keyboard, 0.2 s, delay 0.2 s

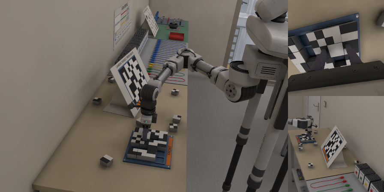R 65 767 1063, 0 100 0, 14 0 99, 54. Base. Camera 818, 3 47 88, 100 -7 0

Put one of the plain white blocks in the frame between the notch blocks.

> a7 r17 s7 q3 z6
